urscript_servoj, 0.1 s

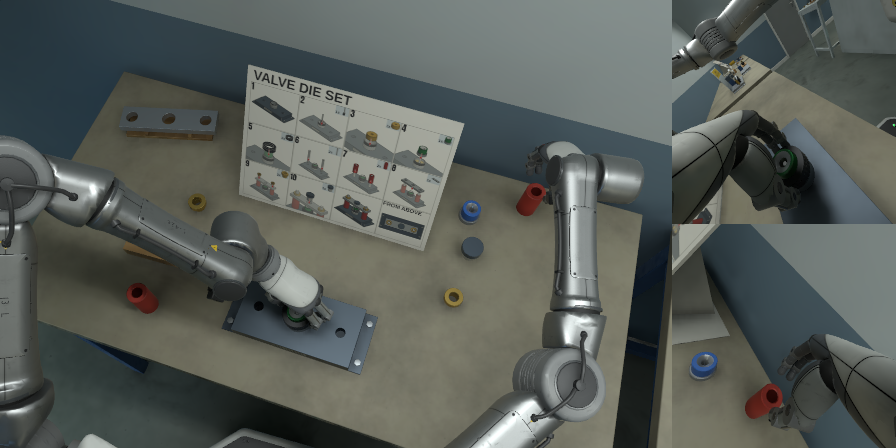R joints 70 56 -48 54 88 -65 -18, 826 -449 108, 0 0 -100, 90 44 0, 49, tips 13 18 134, 26 83 136, 7 83 136, -11 43 71. L joints 124 39 -116 125 137 -11 -34, 453 -48 79, 0 0 -100, 17 99 0, 57, tips 12 -13 134, 26 -86 135, 7 -86 136, -11 -43 71. Torso joints 667. Base. Camera 174 -203 1157, 40 11 -91, 26 -97 -1
servoj([1.2259, 0.9802, -0.8370, 0.9504, 1.5387, -1.1406, -0.3133]) # right
rq_move(134) # right
set_thumb([0.013, 0.018, 0.134]) # right
set_index([0.026, 0.083, 0.136]) # right
set_middle([0.007, 0.083, 0.136]) # right
set_ring([-0.011, 0.043, 0.071]) # right
servoj([2.1639, 0.6868, -2.0306, 2.1900, 2.3998, -0.1875, -0.5908]) # left
rq_move(115) # left
set_thumb([0.012, -0.013, 0.134]) # left
set_index([0.026, -0.086, 0.135]) # left
set_middle([0.007, -0.086, 0.136]) # left
set_ring([-0.011, -0.043, 0.071]) # left
set_torso([0.667])
set_base([0.000, 0.000, 0.0000])

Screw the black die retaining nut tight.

rq_move(135) # right
set_middle([0.007, 0.083, 0.135]) # right
servoj([2.1644, 0.6870, -2.0315, 2.1900, 2.3985, -0.1878, -0.5920]) # left
rq_move(160) # left
set_thumb([0.013, -0.031, 0.132]) # left
set_index([0.025, -0.078, 0.134]) # left
set_middle([0.007, -0.079, 0.134]) # left
set_ring([-0.011, -0.043, 0.068]) # left
set_base([0.000, 0.000, -0.0004])
